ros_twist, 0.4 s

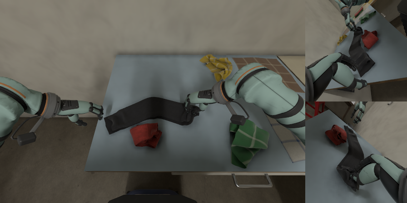R 458 -143 179, 0 -2 -100, 43 90 -2, 0, tips 15 38 102, 17 49 106, 3 44 103. L 418 203 189, 3 -5 -100, -47 88 -5, 38, tips 13 -14 105, 17 -64 105, 4 -65 106. Base. Head 0 38. Camera 226 0 567, 58 0 -82, 0 -100 0

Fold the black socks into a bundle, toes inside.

right_twist: {linear: {x: 0.015, y: 0.050, z: 0.038}, angular: {x: -0.11, y: 0.07, z: 0.06}}
right_gripper: {position: 0.000}
right_thumb: {thumb_x: 0.000, thumb_y: 0.003, thumb_z: -0.001}
right_index: {index_x: 0.000, index_y: 0.000, index_z: 0.000}
right_middle: {middle_x: 0.001, middle_y: -0.003, middle_z: 0.000}
left_twist: {linear: {x: 0.000, y: 0.000, z: 0.000}, angular: {x: 0.00, y: 0.00, z: 0.00}}
left_gripper: {position: 0.038}
left_thumb: {thumb_x: 0.000, thumb_y: 0.000, thumb_z: 0.000}
left_index: {index_x: 0.000, index_y: 0.000, index_z: 0.000}
left_middle: {middle_x: 0.000, middle_y: 0.000, middle_z: 0.000}
cmd_vel: {linear: {x: 0.000, y: 0.000}, angular: {z: 0.000}}
head: {pan: 0.00, tilt: 0.00}
